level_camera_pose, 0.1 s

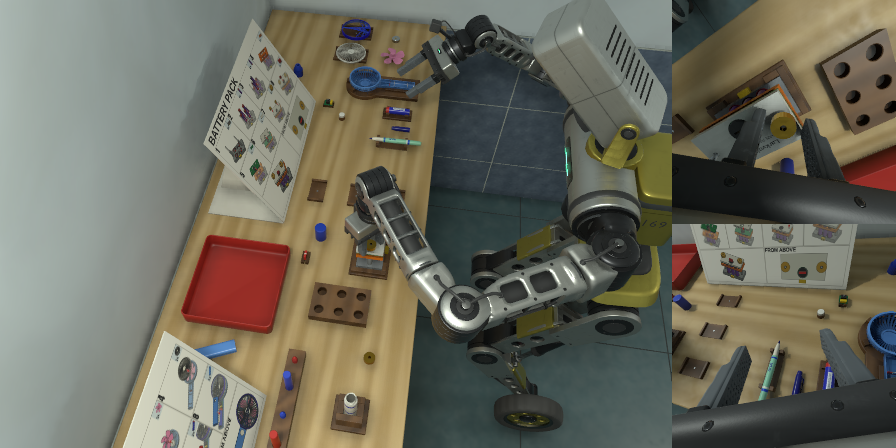R 164 1053 1148, -80 57 -18, -22 0 98, 72. L 62 1118 711, 0 100 0, -80 0 -60, 38. Base. Camera 1224, -1 83 56, 100 1 0
R541763537420557482478500598072 L516780428500600500420500440038 B500500500

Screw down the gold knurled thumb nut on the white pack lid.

L516779428500600500420500440039
